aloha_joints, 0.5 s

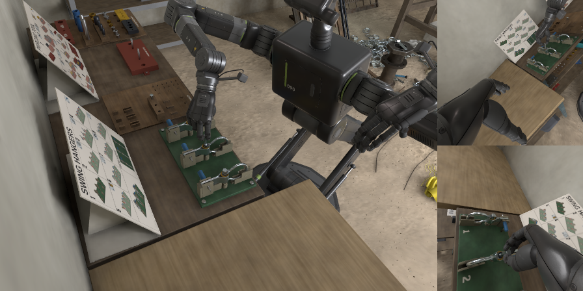R joints 126 40 -103 117 83 -58 47, 484 -64 109, 0 -1 -100, 82 57 0, 5, tips 15 37 124, 24 56 125, 6 58 125, -10 43 56, -22 42 51. L joints 126 80 -53 108 114 -109 12, 326 367 311, 0 0 -100, -87 49 0, 96, tips 15 12 123, 21 -106 124, 4 -106 125, -13 -107 122, -28 -104 102. Torso joints 171. Base. Camera 999 546 861, -48 -52 -71, -75 67 2
[2.205, 1.401, -0.933, 1.888, 1.995, -1.901, 0.205, 1.00, 0.015, 0.012, 0.123, 0.021, -0.106, 0.124, 0.004, -0.106, 0.125, -0.013, -0.107, 0.122, -0.028, -0.104, 0.102, 2.207, 0.702, -1.801, 2.034, 1.449, -1.005, 0.821, 0.05, 0.015, 0.037, 0.124, 0.024, 0.056, 0.125, 0.006, 0.058, 0.125, -0.010, 0.043, 0.056, -0.022, 0.042, 0.051, 0.171, 0.000, 0.000, 0.000]

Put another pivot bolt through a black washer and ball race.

[2.206, 1.400, -0.932, 1.887, 1.995, -1.903, 0.207, 1.00, 0.015, 0.012, 0.123, 0.021, -0.106, 0.124, 0.004, -0.106, 0.125, -0.013, -0.107, 0.122, -0.028, -0.104, 0.102, 2.171, 0.726, -1.808, 2.013, 1.500, -0.931, 0.634, 0.00, 0.015, 0.044, 0.122, 0.023, 0.051, 0.123, 0.007, 0.053, 0.123, -0.010, 0.043, 0.057, -0.022, 0.042, 0.051, 0.171, 0.000, 0.000, 0.000]
